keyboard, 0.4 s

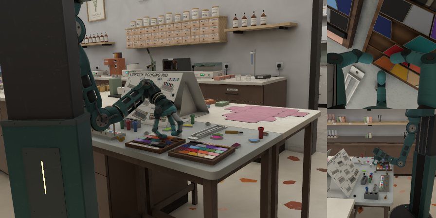R 21 337 1193, 23 95 -22, -68 31 66, 37, tips 0 -27 137, 24 14 136, -23 13 136. Base. Camera 362, -1 18 98, 100 5 0

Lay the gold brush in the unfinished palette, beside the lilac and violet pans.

> d13 r77 w13 i1 q1 l2 x1 index -2 -1 0
